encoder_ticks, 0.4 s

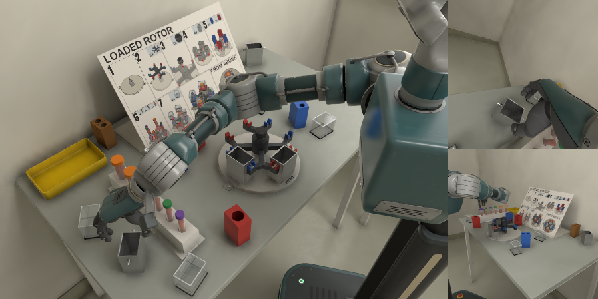R joints 74 2 -77 83 40 -82 62, 576 188 898, -1 0 -100, 97 26 -1, 64, tips 15 7 124, 24 87 125, 6 86 125, -10 40 66, -22 39 60. Torso joints 640. Base. Camera 263 551 1583, 17 -69 -71, -97 -23 -1
2887,2073,1168,2988,2500,1121,2751,64,15,7,124,24,87,125,6,86,125,-10,40,66,-22,39,60,640,0,0,2048

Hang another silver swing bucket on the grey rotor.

2878,2073,1164,2983,2493,1129,2754,64,15,7,124,24,87,125,6,86,125,-10,40,66,-22,39,60,640,0,0,2048
